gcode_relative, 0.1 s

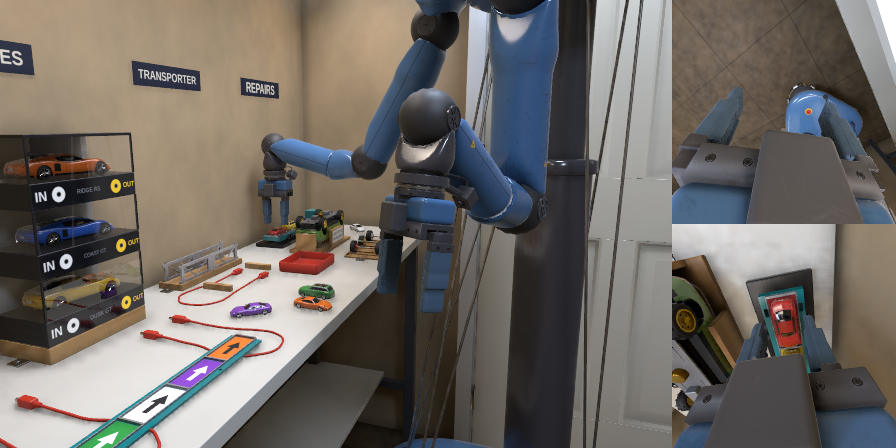R 464 -524 76, 0 0 -100, 88 -48 0, 46. L 312 413 144, 13 11 -98, 29 -96 -7, 94. Base. Camera 485 1031 356, -13 -97 -19, -99 13 -1

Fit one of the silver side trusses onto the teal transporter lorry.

T1 G91 G1 X9.6 Y21.4 Z5.7
